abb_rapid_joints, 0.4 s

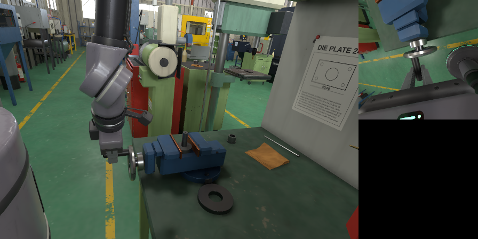R joints 19 51 137 121 34 67, 372 -13 95, 30 30 -91, -64 -64 -42, 19. Torso joints 280. Camera 38 -356 424, 83 37 -41, 44 -89 9
MoveAbsJ [18.7,50.7,137.3,121.1,33.7,66.6], vmax, fine, tool0;
g_MoveTo 19.5;
Set_torso [279.6];

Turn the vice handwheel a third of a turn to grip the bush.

MoveAbsJ [14.1,52.7,134.0,123.9,32.5,69.7], vmax, fine, tool0;
g_MoveTo 0.0;
